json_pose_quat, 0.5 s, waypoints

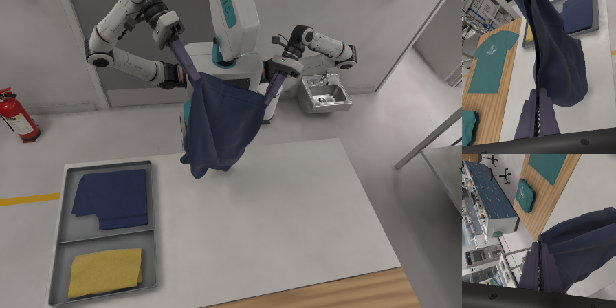R 384 -164 634, 65 46 -60, -57 -21 -79, 3. L 332 107 456, 50 -50 -70, -86 -23 -45, 3. Base. Camera 1019 -243 1194, -53 20 -83, 19 98 11
{"right": {"position": [0.384, -0.164, 0.634], "rotation": [0.412, -0.760, 0.472, -0.174], "gripper": 0.003}, "left": {"position": [0.332, 0.107, 0.456], "rotation": [0.019, 0.683, -0.621, 0.384], "gripper": 0.003}, "base": [0.000, 0.000, 0.000]}

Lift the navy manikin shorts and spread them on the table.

{"right": {"position": [0.336, -0.166, 0.588], "rotation": [0.340, -0.714, 0.588, -0.172], "gripper": 0.000}, "left": {"position": [0.317, 0.161, 0.529], "rotation": [-0.126, 0.661, -0.665, 0.323], "gripper": 0.000}}
